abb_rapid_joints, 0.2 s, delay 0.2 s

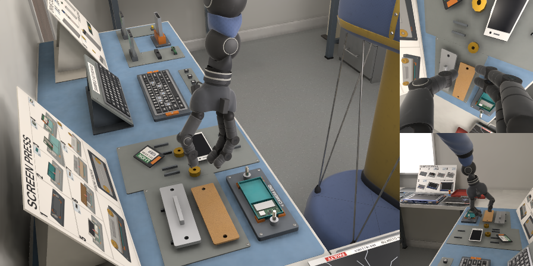R joints 105 12 -116 97 -55 -6 -6, 839 106 82, 32 15 -94, -95 3 -32, 35, tips 0 -30 177, 15 28 178, -15 28 178. Torso joints 681. Camera 1212 802 703, -38 -73 -57, -86 50 -7
MoveAbsJ [104.8,12.2,-116.5,96.6,-54.9,-6.3,-5.5], vmax, fine, tool0;
g_MoveTo 35.5;
Set_thumb [0.0,-29.8,176.8];
Set_index [15.2,27.9,178.5];
Set_middle [-15.2,28.4,178.1];
Set_torso [680.9];

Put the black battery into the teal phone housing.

MoveAbsJ [106.0,13.2,-119.8,86.7,-59.8,10.5,-23.2], vmax, fine, tool0;
Set_thumb [0.0,-29.9,176.8];
Set_index [15.2,28.0,178.4];
Set_middle [-15.2,28.5,178.8];
